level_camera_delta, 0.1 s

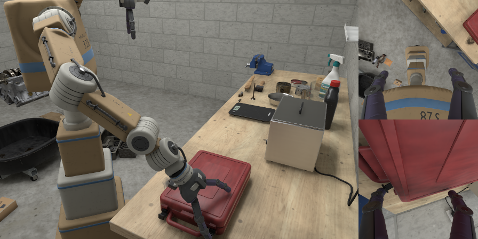R 106 554 545, 63 77 -4, 45 -33 83, 126, tips 0 -78 144, 0 74 146. L -204 163 1152, 0 100 0, 29 0 -96, 126, tips 0 75 146, 0 -74 147. Camera 609, 0 44 90, 100 1 0

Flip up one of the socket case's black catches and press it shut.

R502495506495500502494t500507503i500500500 L500500500500500500500
